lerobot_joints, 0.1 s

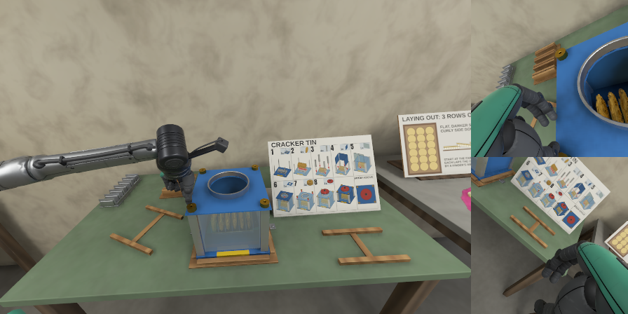R joints 69 119 -52 128 121 -55 -20, 370 -368 242, 0 1 -100, 86 50 1, 31, tips 15 24 124, 23 70 125, 7 70 125, -10 40 66, -22 39 59. L joints 136 75 -118 128 65 -96 97, 456 328 211, 0 0 -100, -67 -74 0, 27, tips 10 -28 123, 23 -70 125, 6 -70 125, -10 -41 62, -21 -38 54. Torso joints 213. Base. Head 23 17. Camera 160 38 514, 82 38 -43, 39 -92 -6
{"right_j1.pos": 69.2, "right_j2.pos": 118.7, "right_j3.pos": -51.6, "right_j4.pos": 127.7, "right_j5.pos": 120.7, "right_j6.pos": -54.8, "right_j7.pos": -20.3, "right_grip.pos": 32, "right_thumb_x.pos": 15.1, "right_thumb_y.pos": 24.3, "right_thumb_z.pos": 124.4, "right_index_x.pos": 23.5, "right_index_y.pos": 70.0, "right_index_z.pos": 125.1, "right_middle_x.pos": 6.5, "right_middle_y.pos": 69.9, "right_middle_z.pos": 125.3, "right_ring_x.pos": -9.9, "right_ring_y.pos": 39.9, "right_ring_z.pos": 65.9, "right_little_x.pos": -21.8, "right_little_y.pos": 38.8, "right_little_z.pos": 59.1, "left_j1.pos": 135.7, "left_j2.pos": 75.0, "left_j3.pos": -117.7, "left_j4.pos": 128.2, "left_j5.pos": 64.9, "left_j6.pos": -95.7, "left_j7.pos": 97.0, "left_grip.pos": 28, "left_thumb_x.pos": 9.8, "left_thumb_y.pos": -28.1, "left_thumb_z.pos": 122.8, "left_index_x.pos": 23.4, "left_index_y.pos": -70.4, "left_index_z.pos": 125.3, "left_middle_x.pos": 5.9, "left_middle_y.pos": -69.8, "left_middle_z.pos": 124.9, "left_ring_x.pos": -10.0, "left_ring_y.pos": -40.7, "left_ring_z.pos": 61.5, "left_little_x.pos": -21.1, "left_little_y.pos": -37.6, "left_little_z.pos": 54.5, "t1.pos": 212.8, "forward.pos": 0.0, "left.pos": 0.0, "turn_left.pos": 0.0, "pan.pos": 23.2, "tilt.pos": 17.1}

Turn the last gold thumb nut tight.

{"right_j1.pos": 69.4, "right_j2.pos": 119.0, "right_j3.pos": -51.7, "right_j4.pos": 127.8, "right_j5.pos": 120.9, "right_j6.pos": -54.8, "right_j7.pos": -20.5, "right_grip.pos": 32, "right_thumb_x.pos": 15.2, "right_thumb_y.pos": 24.2, "right_thumb_z.pos": 124.4, "right_index_x.pos": 23.5, "right_index_y.pos": 70.1, "right_index_z.pos": 125.1, "right_middle_x.pos": 6.5, "right_middle_y.pos": 70.0, "right_middle_z.pos": 125.2, "right_ring_x.pos": -9.9, "right_ring_y.pos": 39.9, "right_ring_z.pos": 66.1, "right_little_x.pos": -21.3, "right_little_y.pos": 38.9, "right_little_z.pos": 58.6, "left_j1.pos": 134.9, "left_j2.pos": 72.4, "left_j3.pos": -117.0, "left_j4.pos": 128.8, "left_j5.pos": 65.9, "left_j6.pos": -96.3, "left_j7.pos": 100.2, "left_grip.pos": 33, "left_thumb_x.pos": 15.5, "left_thumb_y.pos": -23.1, "left_thumb_z.pos": 124.5, "left_index_x.pos": 23.4, "left_index_y.pos": -70.5, "left_index_z.pos": 125.3, "left_middle_x.pos": 5.9, "left_middle_y.pos": -69.4, "left_middle_z.pos": 124.9, "left_ring_x.pos": -10.2, "left_ring_y.pos": -40.4, "left_ring_z.pos": 62.5, "left_little_x.pos": -20.7, "left_little_y.pos": -37.9, "left_little_z.pos": 54.0, "t1.pos": 212.7, "forward.pos": 0.1, "left.pos": 0.0, "turn_left.pos": 0.0, "pan.pos": 23.2, "tilt.pos": 17.1}
